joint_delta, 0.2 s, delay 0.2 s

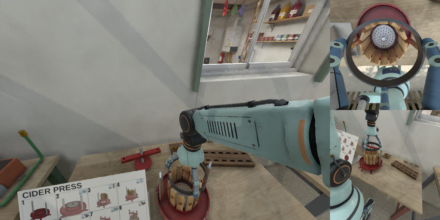R joints -10 -10 119 -3 60 131, 320 54 246, 0 -1 -100, -50 -87 1, 142, tips 0 -86 144, 73 41 145, -71 40 146. Torso joints 199. Base. Camera 66 194 693, 85 -16 -50, -18 -98 0

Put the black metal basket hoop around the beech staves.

R502530532499431498494t500512503i480491506m519490506 B500500500
